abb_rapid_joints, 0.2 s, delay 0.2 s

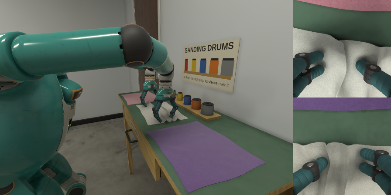R joints 104 44 -91 77 -81 75 53, 555 -118 877, -1 -1 -100, -100 0 1, 45, tips 0 -30 145, 12 33 146, -12 33 146. L joints 99 42 -83 74 -85 80 53, 562 105 876, -2 -1 -100, 100 1 -2, 45, tips 0 28 145, 12 -34 146, -12 -34 146. Torso joints 453. Base. Camera 276 -668 1160, 31 91 -28, 94 -33 -5
T_ROB_R: MoveAbsJ [103.5,44.3,-91.1,77.4,-80.6,75.4,53.0], vmax, fine, tool0;
T_ROB_R: g_MoveTo 45.4;
T_ROB_R: Set_thumb [0.0,-29.6,144.9];
T_ROB_R: Set_index [11.5,33.3,146.1];
T_ROB_R: Set_middle [-11.5,32.6,146.1];
T_ROB_L: MoveAbsJ [99.0,41.7,-82.7,73.8,-85.3,80.0,53.1], vmax, fine, tool0;
T_ROB_L: g_MoveTo 45.2;
T_ROB_L: Set_thumb [0.0,28.3,144.6];
T_ROB_L: Set_index [11.5,-34.3,146.1];
T_ROB_L: Set_middle [-11.5,-33.7,146.3];
Set_torso [453.0];
Set_base [0.0,0.0,0.0];

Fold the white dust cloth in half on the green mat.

T_ROB_R: MoveAbsJ [104.2,46.7,-92.2,83.7,-85.3,71.7,58.3], vmax, fine, tool0;
T_ROB_R: g_MoveTo 46.5;
T_ROB_R: Set_thumb [0.0,-31.6,144.9];
T_ROB_R: Set_index [11.5,32.6,145.6];
T_ROB_R: Set_middle [-11.5,32.5,145.8];
T_ROB_L: MoveAbsJ [99.4,44.3,-83.7,80.9,-90.2,76.6,58.6], vmax, fine, tool0;
T_ROB_L: g_MoveTo 46.6;
T_ROB_L: Set_thumb [0.0,31.3,144.6];
T_ROB_L: Set_index [11.5,-33.3,146.1];
T_ROB_L: Set_middle [-11.5,-33.4,146.2];
Set_base [-0.2,0.0,0.0];
